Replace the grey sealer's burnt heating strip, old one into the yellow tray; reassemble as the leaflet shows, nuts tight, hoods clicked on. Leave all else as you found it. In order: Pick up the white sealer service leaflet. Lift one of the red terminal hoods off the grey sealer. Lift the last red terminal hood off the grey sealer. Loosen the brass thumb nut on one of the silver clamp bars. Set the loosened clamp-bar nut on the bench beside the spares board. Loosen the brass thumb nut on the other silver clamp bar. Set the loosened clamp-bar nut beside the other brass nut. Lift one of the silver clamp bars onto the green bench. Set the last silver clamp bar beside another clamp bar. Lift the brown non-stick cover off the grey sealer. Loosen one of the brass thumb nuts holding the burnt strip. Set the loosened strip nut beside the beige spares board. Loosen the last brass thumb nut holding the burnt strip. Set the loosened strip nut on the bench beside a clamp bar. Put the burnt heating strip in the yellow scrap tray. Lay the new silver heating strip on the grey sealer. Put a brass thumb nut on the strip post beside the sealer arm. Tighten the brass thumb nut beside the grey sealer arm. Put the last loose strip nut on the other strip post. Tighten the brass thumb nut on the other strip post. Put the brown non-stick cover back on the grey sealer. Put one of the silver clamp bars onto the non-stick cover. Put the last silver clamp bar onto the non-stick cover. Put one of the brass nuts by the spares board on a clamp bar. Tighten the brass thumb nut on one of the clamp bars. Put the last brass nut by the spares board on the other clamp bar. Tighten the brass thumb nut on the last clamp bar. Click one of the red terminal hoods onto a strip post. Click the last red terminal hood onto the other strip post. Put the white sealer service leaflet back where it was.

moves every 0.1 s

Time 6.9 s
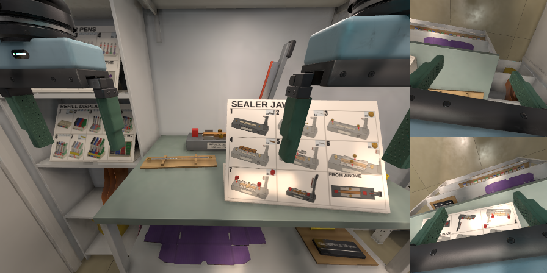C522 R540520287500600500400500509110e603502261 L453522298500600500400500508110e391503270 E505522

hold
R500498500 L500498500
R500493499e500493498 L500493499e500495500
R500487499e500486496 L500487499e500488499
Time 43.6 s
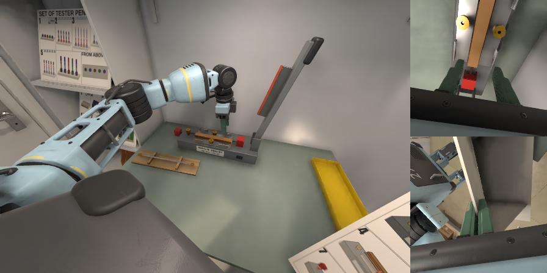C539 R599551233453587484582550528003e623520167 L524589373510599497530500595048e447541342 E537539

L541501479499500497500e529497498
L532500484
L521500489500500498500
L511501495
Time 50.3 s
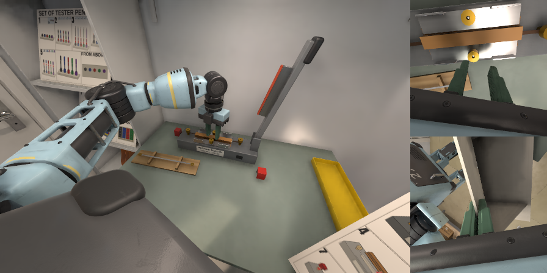C539 R599551233453587484582550528003e623520167 L507592367500600499579500438033e435542341 E537539

L494499510501511500500
hold
hold
hold
L500511501
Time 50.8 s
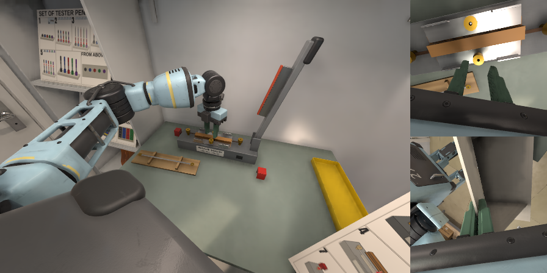C539 R599551233453587484582550528003e622520167 L506592368499600500575500434033e434542341 E537539

L500520501
L500522501
L500516500500500499500
L500509500
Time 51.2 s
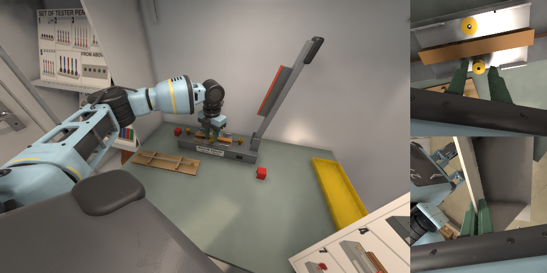C539 R599551233453587484582550528003e622520167 L506600368500600500575500434033e434546341 E537539

hold
hold
L500500500500500500467
hold
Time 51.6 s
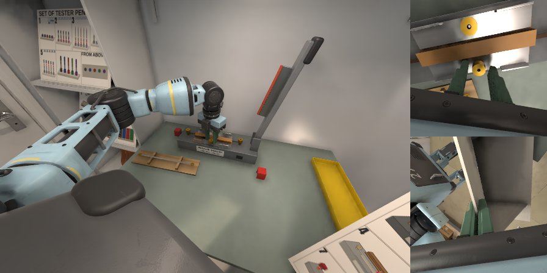C539 R599551233453587484582550528003e622520167 L506601369500600500575500434026e434546341 E537539

hold
hold
hold
hold
L500500500500481500500
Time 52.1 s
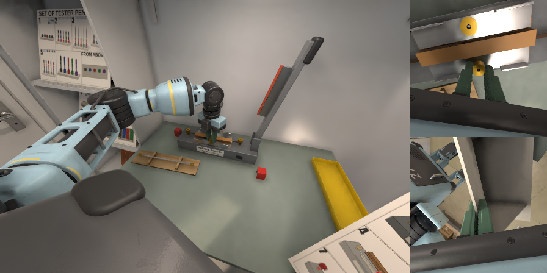C539 R599551233453587484582550528003e622520167 L506601369500600500577500436019e434546341 E537539

L500500500500462500500e500498500
L500500500499452500500
L500500500499447500500
L500500500499445500500e500499500
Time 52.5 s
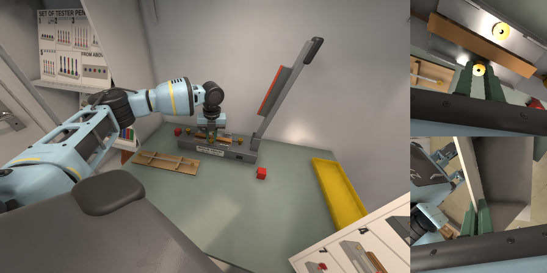C539 R599551233453587484582550528003e623520167 L506601369500600500600500505019e434546341 E537539

L500500500499445500500
L500500500499445500500
L500500500499445500500
L500500500499444500500e500498500
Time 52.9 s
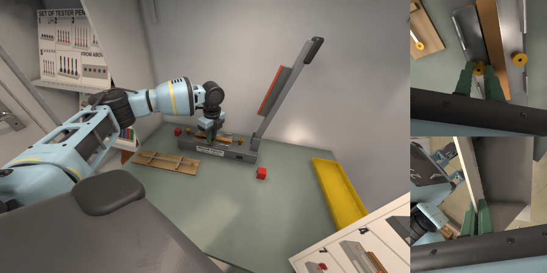C539 R599551233453587484582550528003e623520167 L506601369500600500564500577019e434546341 E537539

L500500500499444499500
L500500500499445499500
L500500500499445500500
L500500500499444500500e501498500
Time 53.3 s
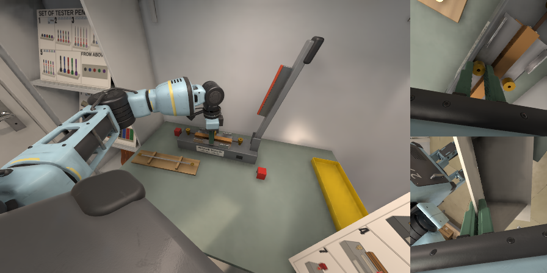C539 R599551233453587484582550528003e622520167 L506601369500600501487499599019e434546341 E537539

L500500500498445500500
L500500500498445499500
L500500500499445499500
L500500500499445500500e500499500
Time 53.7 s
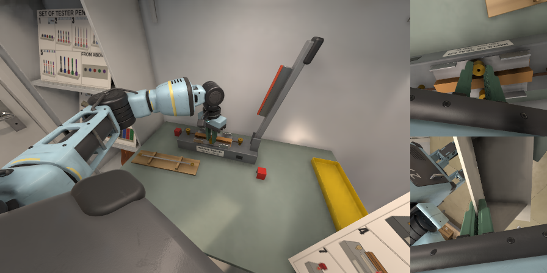C539 R599551233453587484582550528003e623520167 L506601369500600501418499558019e434547341 E537539

L500500500499445500500
L500500500499444499500
L500500500499445499500e499499500
L500500500499445499500
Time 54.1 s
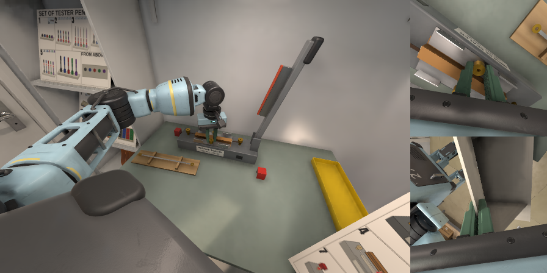C539 R599551233453587484582550528003e622520167 L506601369499600500402500478019e434546341 E537539

L500500500499445499500
L500500500499445499500
L500500500499446499500e499499500
L500500500499449499500
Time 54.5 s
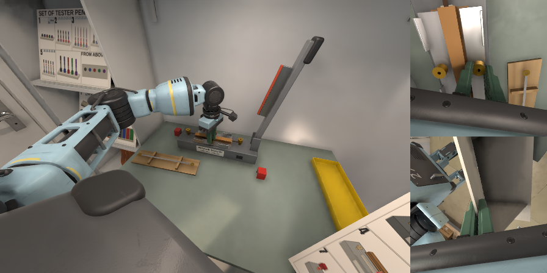C539 R599551233453587484582550528003e622520167 L506601369500600500449500414019e434546341 E537539

L500500500499456500500
L500500500499473500500
hold
hold
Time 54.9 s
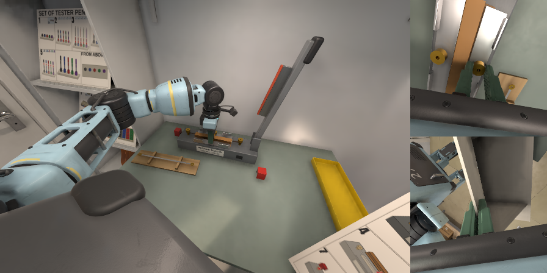C539 R599551233453587484582550528003e622520167 L506601369500600500480500402019e434547341 E537539

L500500500500500500500
hold
hold
L500500500500500500510
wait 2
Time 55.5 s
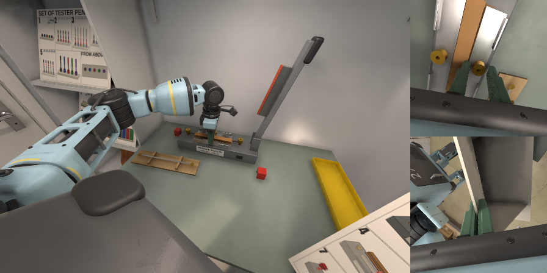C539 R599551233453587484582550528003e622520167 L506601369500600500480500402029e434547341 E537539

hold
L500500500500503500500
L500500500500519500500
L500500500500536500500e500497500
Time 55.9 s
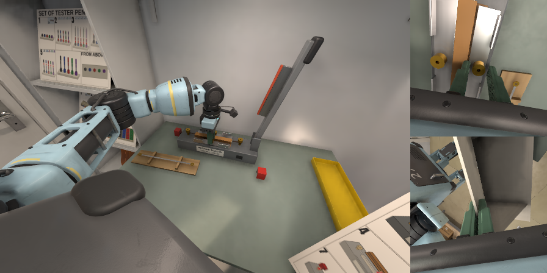C539 R599551233453587484582550528003e622520167 L506601369500600500461500408029e434547341 E537539

L500500500501548500500
L500500500501553500500
L499501500501555500500e500499500
L500500500501555500500
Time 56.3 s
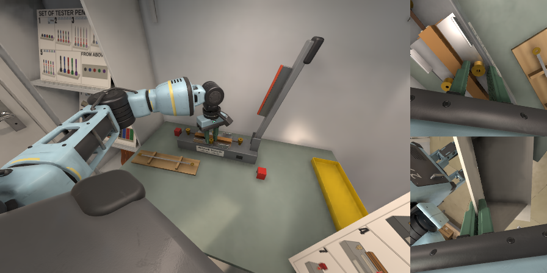C539 R599551233453587484582550528003e623520167 L506601369500600500407500463029e434546341 E537539

L500499500501555500500
L500501500501555500500
L500500500501555500500e500498500
L499500500501556500500
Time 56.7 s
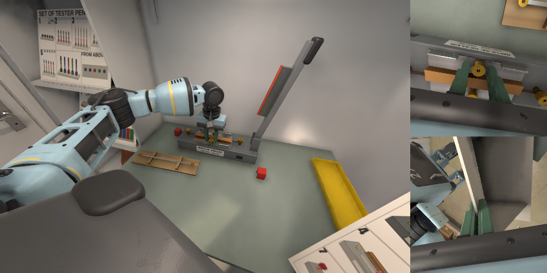C539 R599551233453587484582550528003e623521167 L506601369500600500410500543029e434546341 E537539

L500499500501555500500
L500500500501555501500e501499500
L500500500501556501500
L500500500501555500500
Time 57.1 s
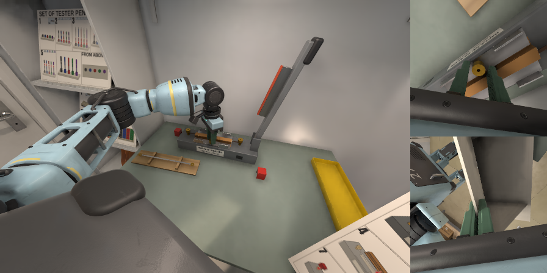C539 R599551233453587484582550528003e623520167 L506601369500600500471500596029e434546341 E537539

L500500500500555500500e500499500
L500500500501555500500
L500500500501556500500
L500501500501555500500e500499500
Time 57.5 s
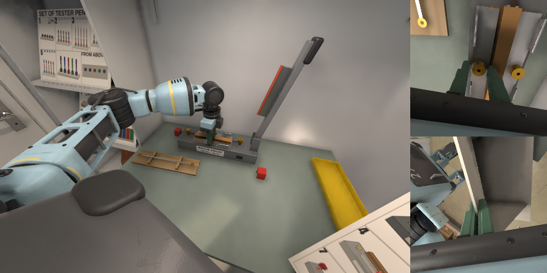C539 R599551233453587484582550528003e623520167 L506601369500600500551500586029e434546341 E537539

L500500500501555500500
L500500500501555500500
L500500500501555500500e500499500
L500500500501556500500
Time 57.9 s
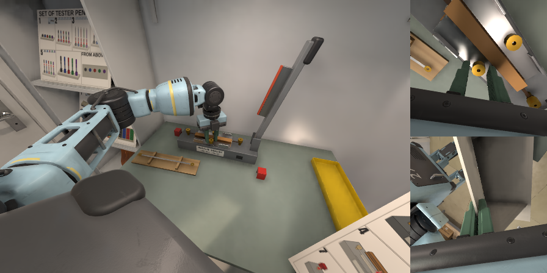C539 R599551233453587484582550528003e623520167 L506601369500600500598500521029e434546341 E537539

L500500500501555500500
L500501500501555500500e500499500
L500500500501551500500
L500499500501544500500
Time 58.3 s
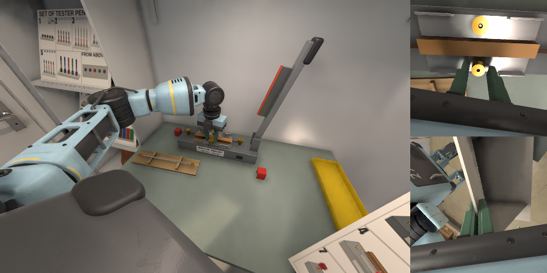C539 R599551233453587484582550528003e623520167 L506601369500600500584500446029e434546341 E537539

L499500500500527500500
hold
L500500500500501500500
L500500500500500500471
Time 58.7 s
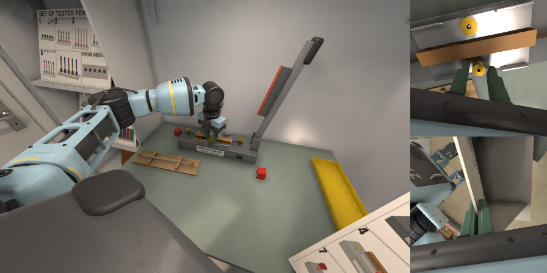C539 R599551233453587484582550528003e623520167 L506601369500600500575500433029e434546341 E537539

hold
hold
hold
L500500500500497500500
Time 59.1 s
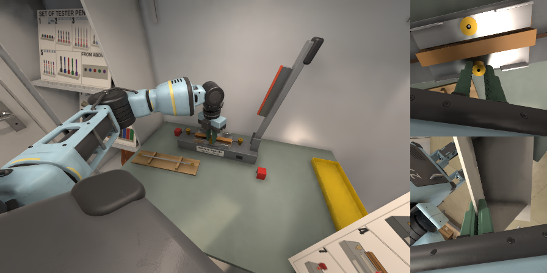C539 R599551233453587484582550528003e623520167 L506601369500600500575500434020e434546341 E537539

L500500500500481500500
L500500500500463500500e500498500
L500500500499452500500
L500500500499447500500
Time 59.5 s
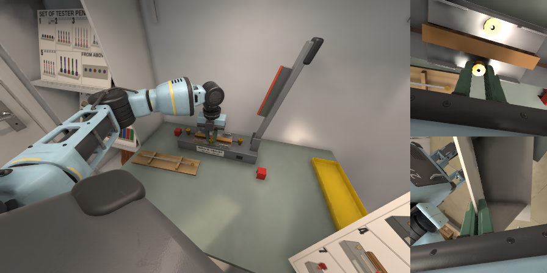C539 R599551233453587484582550528003e623520167 L506601369500600500599500485020e434546341 E537539

L500500500499446500500e500499500
L500500500499445500500
L500500500499444500500
L500500500499445500500
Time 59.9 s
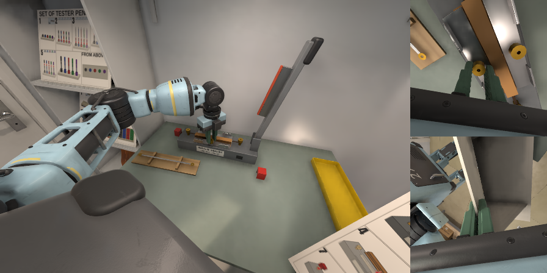C539 R599551233453587484582550528003e623520167 L506601369500600500578500562020e434546341 E537539

L500500500499445500500e500498500
L500500500499445500500
L500500500499445500500
L500500500499445500500
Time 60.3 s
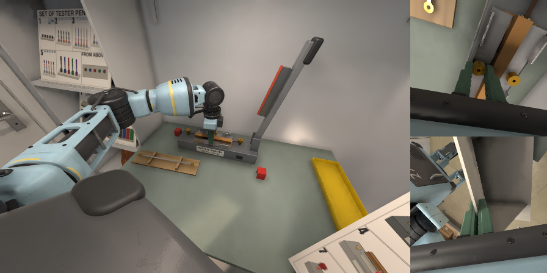C539 R599551233453587484582550528003e623520167 L506601369500600501507499600020e434546341 E537539

L500500500498444500500e500499500
L500500500498445499500
L500500500499445499500
L500500500499445500500e498499499
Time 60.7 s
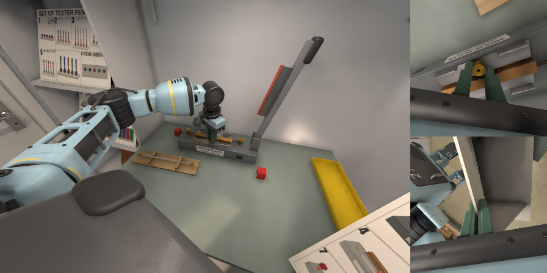C539 R599551233453587484582550528003e622520167 L506601369500600501432499573020e434546341 E537539

L500500500498445499500
L500500500499444499500
L500500500499444499500e499500500
L500500500499445499500
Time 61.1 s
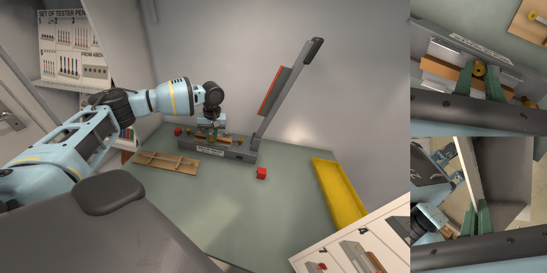C539 R599551233453587484582550528003e623520167 L506601369500600500400500499020e434546341 E537539

L500500500499445500500
L500500500499445500500e500500500
L500500500499445499500
L500500500499445500500
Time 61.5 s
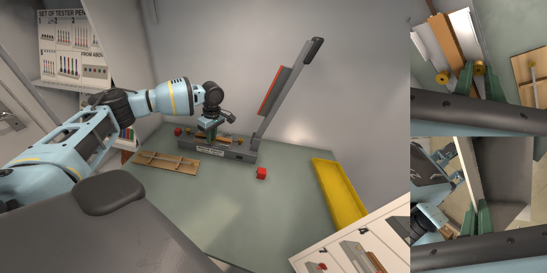C539 R599551233453587484582550528003e623520167 L506601369500600500433500425020e434546341 E537539

L500500500499449500500e500499500
L500500500499456500500
L500500500500473500500
hold
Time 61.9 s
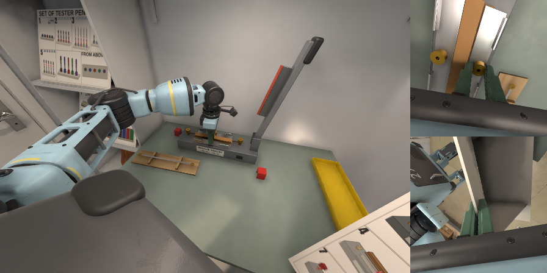C539 R599551233453587484582550528003e623520167 L506601369500600500480500402020e434546341 E537539

hold
L500500500500500500500
L500500500500500500510
L500500500500500500509
hold
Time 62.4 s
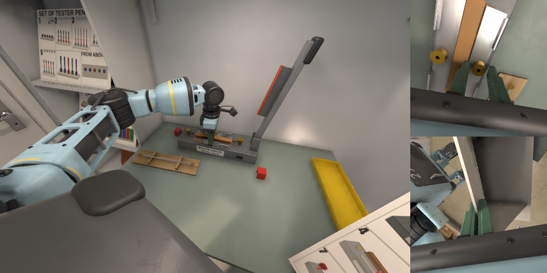C539 R599551233453587484582550528003e622520167 L506601369500600500480500402029e434546341 E537539

hold
L500500500500503500500
L500500500500519500500
L500500500500536500500
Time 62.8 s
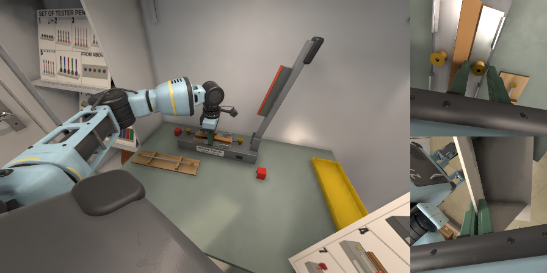C539 R599551233453587484582550528003e623520167 L506601369500600500469500405029e434547341 E537539

L500500500501548500500e499498500
L500500500501553500500
L499500500501555500500
L500500500501555500500e500499500
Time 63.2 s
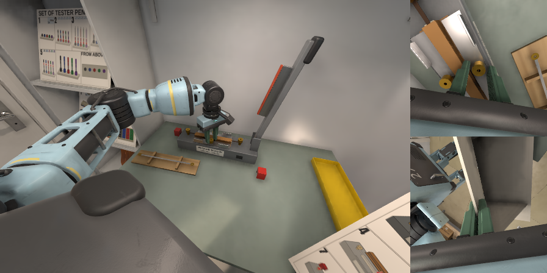C539 R599551233453587484582550528003e622520167 L506601369500600500411500453029e434546341 E537539

L500500500501555500500
L500499500501555500500
L499501500501555500500e500499500
L500500500501555500500
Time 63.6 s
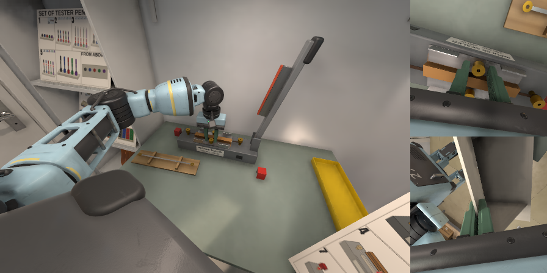C539 R599551233453587484582550528003e622520167 L506601369500600500406500534029e433546341 E537539

L500500500501555500500
L500501500501555501500e501499500
L500500500501554501500
L501500500501555500500
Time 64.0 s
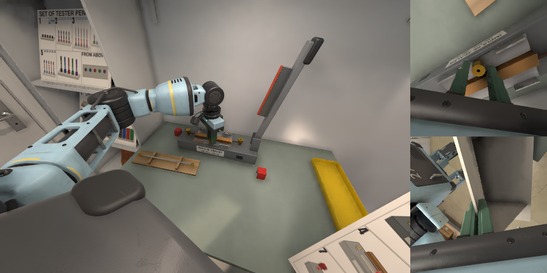C539 R599551233453587484582550528003e623520167 L506601369500600500461500592029e434546341 E537539

L500500500501556500500
L499499500501555500500e499497500
L499500500501555500500
L500500500501555500500
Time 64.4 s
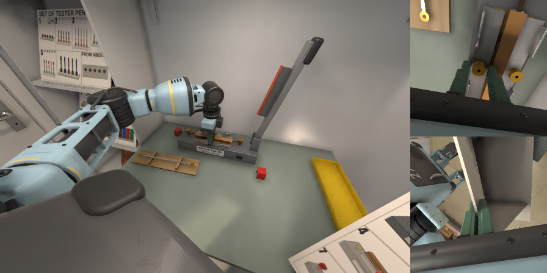C539 R599551233453587484582550528003e623520167 L506601369500600500542500591029e434546341 E537539

L500501500501555501500
L500500500501556500500e502497501
L500500500501555500500
L500499500501554500500
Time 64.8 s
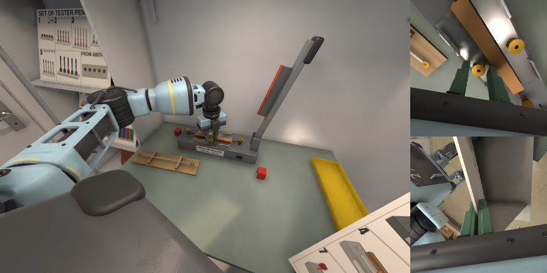C539 R599551233453587484582550528003e622520167 L506601368500600500595500531029e434545341 E537539

L500500500501555500500
L500501500501555500500e500498500
L500500500501551500500
L500499500501544500500
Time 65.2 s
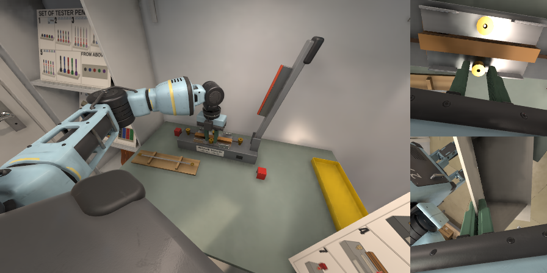C539 R599551233453587484582550528003e622520167 L506601368500600500588500453029e434545341 E537539

L499500500500526500500
L500500500500510500500
hold
L500500500500500500471
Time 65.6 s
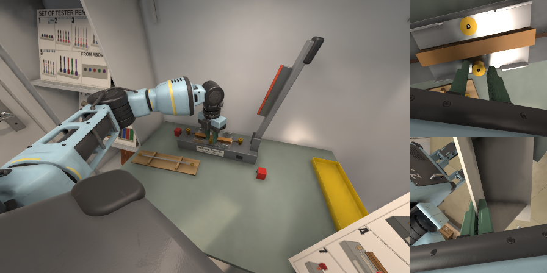C539 R599551233453587484582550528003e623520167 L506601368500600500574500433029e434546341 E537539

hold
hold
hold
L500500500500496500500
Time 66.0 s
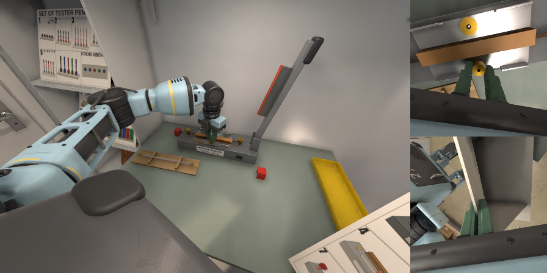C539 R599551233453587484582550528003e622520167 L506601369500600500574500433020e434546341 E537539

L500500500500481500500
L500500500499464500500e500498500
L500500500499452500500
L500500500499447500500
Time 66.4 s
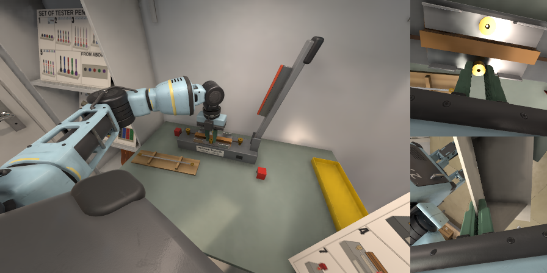C539 R599551233453587484582550528003e622520167 L506601369500600500597500475020e434545341 E537539

L500500500499446500500
L500500500499445499500e499498500
L500500500499445499500
L500500500499445500500
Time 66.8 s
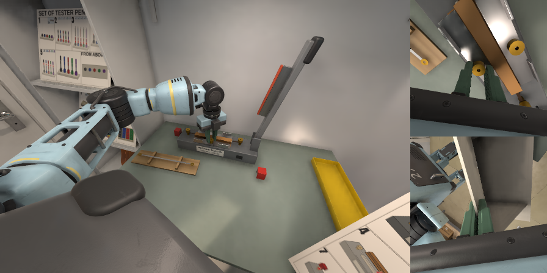C539 R599551233453587484582550528003e622520167 L506601368500600500584500554020e434545341 E537539

L500499500499445500500
L500499500499444500500e501498500
L500499500499444500500
L500499500499445500500
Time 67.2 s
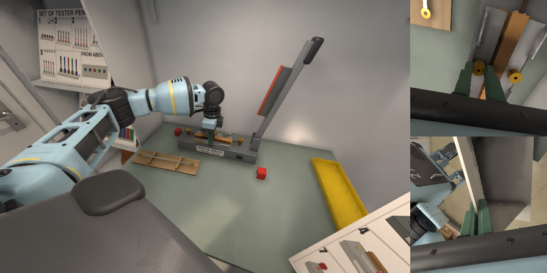C539 R599551233453587484582550528003e622520167 L506601369500600500517500599020e434546341 E537539

L500499500499445500500
L500499500499445499500e499498500
L500499500498445499500
L500499500498444499500
